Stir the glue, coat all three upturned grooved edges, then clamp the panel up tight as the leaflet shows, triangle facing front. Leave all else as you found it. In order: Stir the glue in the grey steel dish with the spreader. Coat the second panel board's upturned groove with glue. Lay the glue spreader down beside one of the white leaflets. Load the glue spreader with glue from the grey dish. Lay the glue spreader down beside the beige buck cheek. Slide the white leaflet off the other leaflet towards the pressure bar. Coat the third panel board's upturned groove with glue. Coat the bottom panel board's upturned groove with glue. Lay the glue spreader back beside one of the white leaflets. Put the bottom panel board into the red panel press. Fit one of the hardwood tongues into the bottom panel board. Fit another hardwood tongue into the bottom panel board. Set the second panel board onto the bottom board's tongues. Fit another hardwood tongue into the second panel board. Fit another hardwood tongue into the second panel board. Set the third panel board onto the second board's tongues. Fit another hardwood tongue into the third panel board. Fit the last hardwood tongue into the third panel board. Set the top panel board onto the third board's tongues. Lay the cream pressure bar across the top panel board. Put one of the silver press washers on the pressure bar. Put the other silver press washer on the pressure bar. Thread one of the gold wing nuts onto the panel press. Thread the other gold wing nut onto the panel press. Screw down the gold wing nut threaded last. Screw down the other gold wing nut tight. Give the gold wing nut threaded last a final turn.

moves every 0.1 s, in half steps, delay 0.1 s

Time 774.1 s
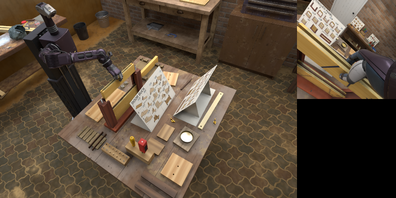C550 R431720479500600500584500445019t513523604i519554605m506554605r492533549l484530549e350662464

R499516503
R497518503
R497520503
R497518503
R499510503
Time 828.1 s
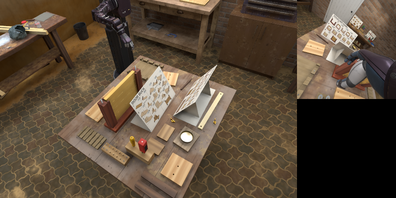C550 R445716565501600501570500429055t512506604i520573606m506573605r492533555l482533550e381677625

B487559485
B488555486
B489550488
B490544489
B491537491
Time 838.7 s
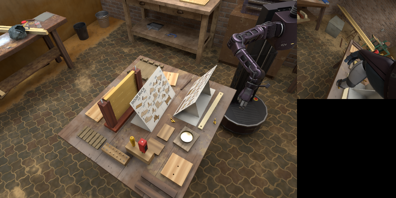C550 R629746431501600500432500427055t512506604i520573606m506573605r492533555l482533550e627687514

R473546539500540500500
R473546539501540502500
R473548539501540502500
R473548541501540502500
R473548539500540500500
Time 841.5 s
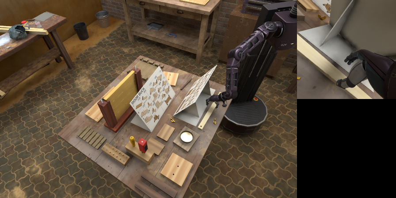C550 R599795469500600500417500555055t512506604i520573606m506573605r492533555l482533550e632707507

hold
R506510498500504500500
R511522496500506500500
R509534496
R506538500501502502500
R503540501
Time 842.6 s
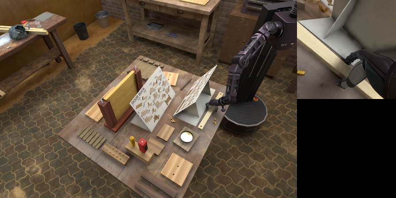C550 R600806468500600501418499558055t512506604i520573606m506573605r492533555l482533550e639718502

hold
Rt501513500i500489500m500488500
hold
Rt500513500i500489500m500488500
Rt500501500i500498500m500499500
Rt500507499i499495499m500497499r500501499
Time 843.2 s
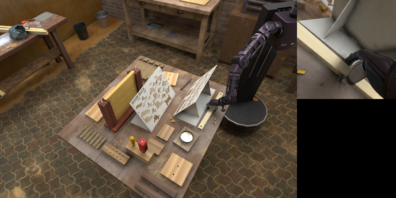C550 R600806468500600501418499558032t513517604i520562606m506562605r492533555l482533550e639718502

Rt502518496i499491498m499491497r500500498l500500498
Rt503528491i498485496m499486495r500500497l501500498
hold
Rt503528490i498484496m500485495r500500498l501501498
Rr500500498
Rr500500498l500500498
Rr500500498l500500498
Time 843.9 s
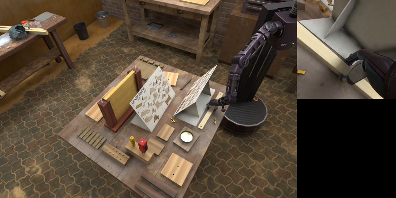C550 R600806468500600501418499557028t513519604i519560605m506560605r492534551l483533546e639718502

hold
Rr500500498l502498502
hold
hold
Rl501498502
hold
Rl501499502
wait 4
R501474502
R504452500500498500500e474454510
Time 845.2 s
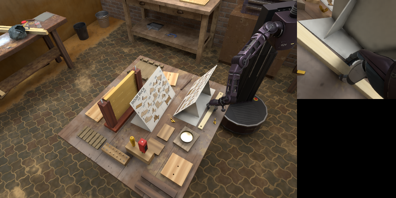C550 R600806468500600500418499558028t513519604i519560605m506560605r492533549l484530549e639718502

R513436490499490498500e469440515
R527432481499482496500e471444514
R539432467498472494500e476448514
R548434459498464494500
R554434452498460494500
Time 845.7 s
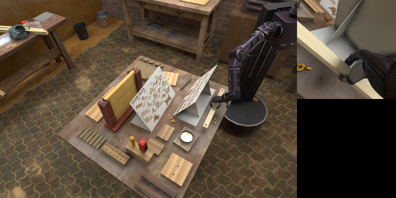C550 R604792464502600500412502548028t513519604i519560605m506560605r492533549l484530549e633705506

R556434452497460493500
R555432450497460493500
R557430449497460493500
R560428450498460494500
R562428449498460494500
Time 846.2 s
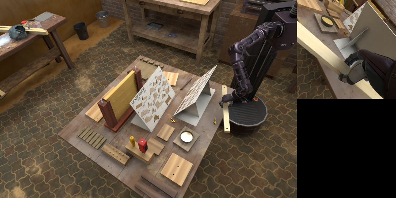C550 R618776452508600499401508515028t513519604i519560605m506560605r492533549l484530549e630696508

R562426449498460494500e509468490
R562424449499460492500
R563422449500460494500
R564422451498460494500
R565420452498460494500e517464483
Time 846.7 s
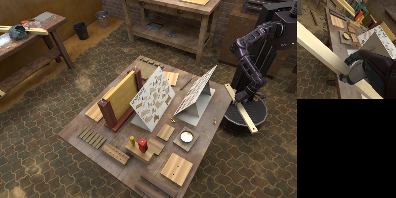C550 R633758439513599502403513480028t513519604i519560605m506560605r492533549l484530549e632689505

R564420455498460494500e520456481
R562420456498460494500e522458480
R561422458498460494500
R562422460498460494500
R559424464498460494500
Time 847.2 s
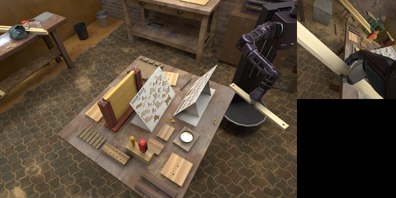C550 R650737426517598506419517445028t513519604i519560605m506560605r492533549l484530549e638678500

R558426466497460493500e523468487
R555428469497460493500e526462485
R553428472497462493500e526468485
R552430475497462493500e526478483
R552432475497460493500e527480483
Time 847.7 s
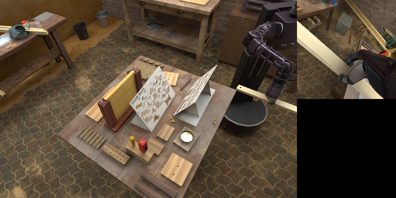C550 R662721418519598510440520422028t513519604i519560605m506560605r492533549l484530549e643672497

R549436476498462494500
R533458487499476496500
R514482498499490498500
R501496504
hold
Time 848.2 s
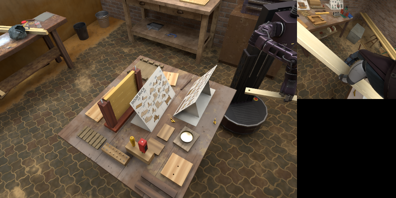C550 R672709414520597514462521410028t513519604i519560605m506560605r492533549l484530549e649668493

hold
B499499500
B496496501
B491492503
B486488504
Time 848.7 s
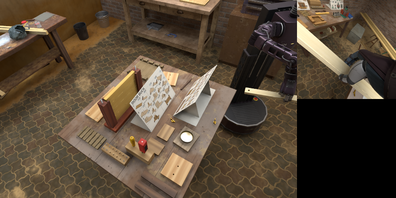C550 R671709414520597514462521410028t513519604i519560605m506560605r492533549l484530549e647668495

B481484506
B477480507
B473476508
B468472509
B464468511
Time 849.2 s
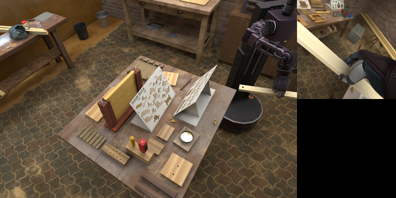C550 R664709422520597514464521409028t513519604i519560605m506560605r492533549l484530549e639668502

B461465512
B459463513
B455460514
B452457515
B450456515
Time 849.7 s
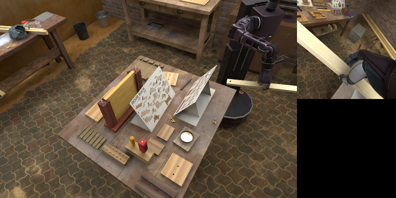C550 R650709438519597515469521407028t513519604i519560605m506560605r492533549l484530549e621668516

B448454515
B447452516
B445451517
B445451517
B445450516
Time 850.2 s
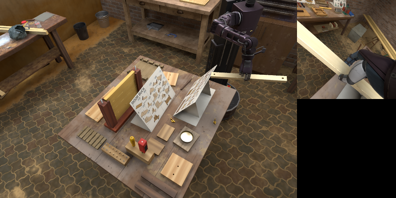C550 R630709459519597516474521406028t513519604i519560605m506560605r492533549l484530549e597668535

B445450516
B445451517
B446452517
B447453516
B448454515
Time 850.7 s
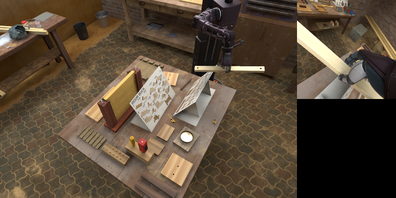C550 R605709481518597517481521404028t513519604i519560605m506560605r492533549l484530549e565668556

B451456515
B453458514
R503498501 B457461513
B460464512
B463467512
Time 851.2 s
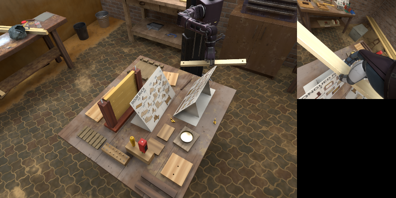C550 R585709497517597518486521403028t513519604i519560605m506560605r492533549l484530549e541668569

B466470511
B470474509
B474477507
B479481506
B484486505
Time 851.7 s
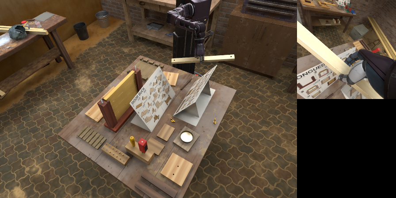C550 R571709506516597519489521403028t513519604i519560605m506560605r492533549l484530549e527668576

B488490504
B493494502
B497497501
B496498501
B491496503
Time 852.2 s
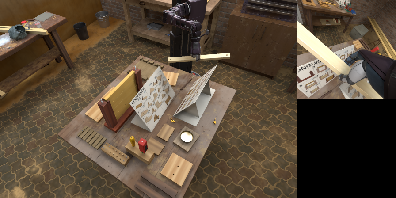C550 R568709509516597519490521403028t513519604i519560605m506560605r492533549l484530549e523668578

B485493504
B479490505
B473488507
B467485509
B462482510
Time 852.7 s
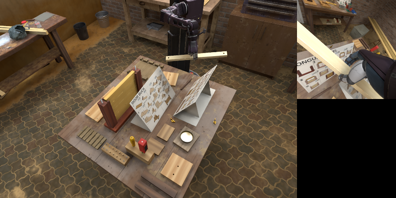C550 R563709516515597519492521403028t513519604i519560605m506560605r492533549l484530549e515668586

B458480512
B454478513
B449476514
B446474514
B442472516
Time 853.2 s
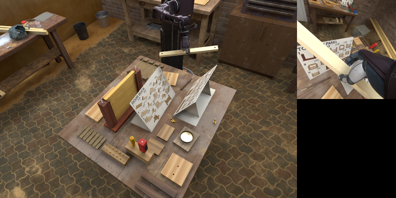C550 R552709531515597520496521402028t513519604i519560605m506560605r492533549l484530549e503668598

B440471516
B437470517
B435469518
B435468518
B434468518
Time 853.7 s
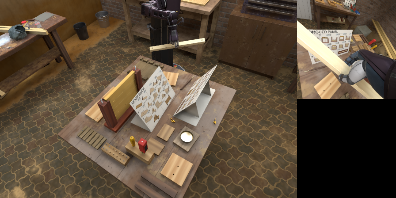C550 R531709556513597521503521402028t513519604i519560605m506560605r492533549l484530549e475668621

B432467518
B433468518
B433468518
B436469517
B437469517
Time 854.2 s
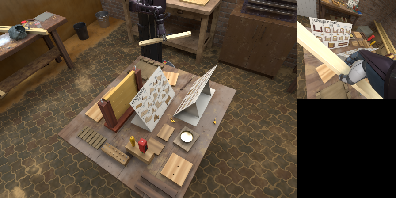C550 R512709576512597522509521403028t513519604i519560605m506560605r492533549l484530549e455668636

B439470517
B442472516
B445474515
B448476514
B453478513
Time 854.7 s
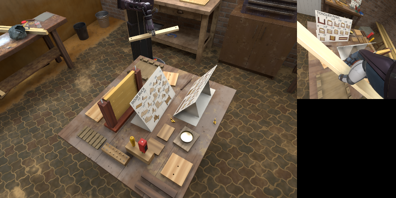C550 R491709595511597522514521403028t513519604i519560605m506560605r492533549l484530549e430668652

B457479511
B463482510
B468485509
B472487508
B477489506
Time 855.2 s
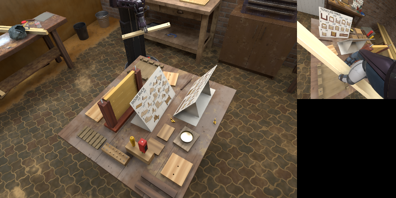C550 R476709608510597523518521404028t513519604i519560605m506560605r492533549l484530549e414668661

B484492504
B490495503
hold
hold
hold
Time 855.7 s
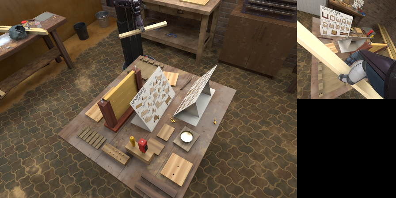C550 R471709612509597523520521404028t513519604i519560605m506560605r492533549l484530549e407668665

hold
hold
hold
hold
hold
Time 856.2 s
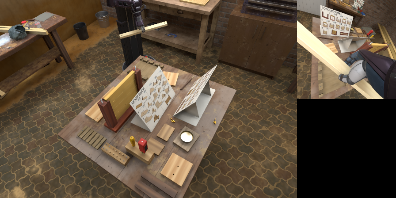C550 R471709612509597523520521404028t513519604i519560605m506560605r492533549l484530549e407668665

hold
B500498500
B501494501
B502489503
B504484504
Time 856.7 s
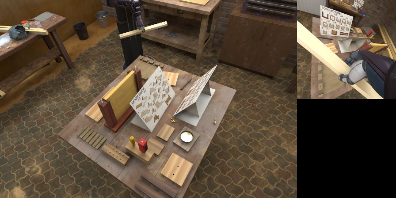C550 R471709611509597523520521404028t513519604i519560605m506560605r492533549l484530549e406669663

B505479504
B505475505
B506471506
B507467507
B508462508
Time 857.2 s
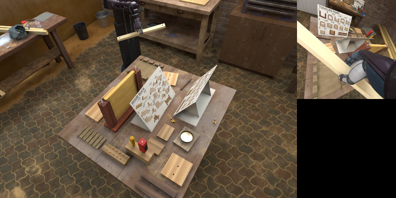C550 R466709601509597523522521405028t513519604i519560605m506560605r492533549l484530549e400669651

B508459509
B509455510
B510452511
B511449511
B512445512
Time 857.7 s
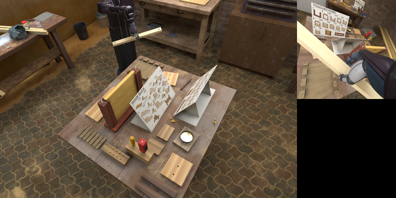C550 R458709586508597523525521405028t513519604i519560605m506560605r492533549l484530549e392669635

B512443512
B512441513
B512440513
B513439513
B514437514
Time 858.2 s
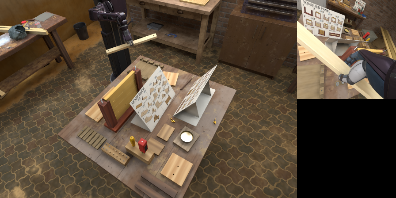C550 R448709562507597524529521407028t513519604i519560605m506560605r492533549l484530549e380669608

B514436514
B513436514
B513436514
B514437514
B514438513
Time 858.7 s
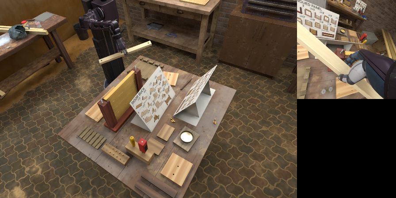C550 R438709535506597524534521408028t513519604i519560605m506560605r492533549l484530549e368668578

B513438513
B513439513
B512441513
B512443512
B511446512
